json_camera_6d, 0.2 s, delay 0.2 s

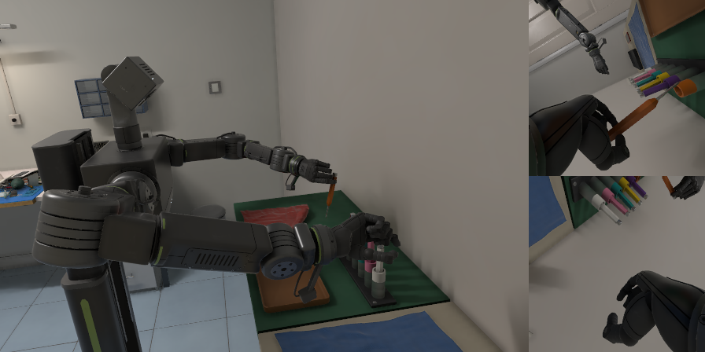R 223 119 601, 91 11 -40, 42 -34 84, 13, tips 14 22 91, 14 57 92, 6 37 63, -8 34 55, -18 33 50. L 206 15 1034, 96 23 -13, 16 -12 98, 5, tips 15 -25 90, 15 -49 91, 6 -38 53, -9 -35 47, -18 -35 43. Base. Camera 564, -7 -94 -32
{"right": {"position": [0.223, 0.119, 0.601], "rotation": [0.039, 0.935, 0.352, 0.419, -0.335, 0.844], "gripper": 0.013, "thumb": [0.014, 0.022, 0.091], "index": [0.014, 0.057, 0.092], "middle": [0.006, 0.037, 0.063], "ring": [-0.008, 0.034, 0.055], "little": [-0.018, 0.033, 0.050]}, "left": {"position": [0.206, 0.015, 1.034], "rotation": [-0.208, 0.967, 0.149, 0.162, -0.116, 0.980], "gripper": 0.005, "thumb": [0.015, -0.025, 0.090], "index": [0.015, -0.049, 0.091], "middle": [0.006, -0.038, 0.053], "ring": [-0.009, -0.035, 0.047], "little": [-0.018, -0.035, 0.043]}, "base": [0.000, 0.000, 0.000]}

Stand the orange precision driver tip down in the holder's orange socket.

{"right": {"position": [0.223, 0.119, 0.601], "rotation": [0.039, 0.935, 0.352, 0.418, -0.335, 0.844], "gripper": 0.013, "thumb": [0.014, 0.021, 0.091], "index": [0.014, 0.057, 0.092], "middle": [0.006, 0.037, 0.062], "ring": [-0.008, 0.034, 0.055], "little": [-0.018, 0.033, 0.049]}, "left": {"position": [0.227, 0.029, 0.979], "rotation": [0.032, 0.947, 0.321, 0.405, -0.306, 0.862], "gripper": 0.000, "thumb": [0.015, -0.029, 0.088], "index": [0.016, -0.043, 0.089], "middle": [0.006, -0.037, 0.054], "ring": [-0.009, -0.035, 0.047], "little": [-0.018, -0.035, 0.043]}, "base": [0.000, 0.000, 0.000]}
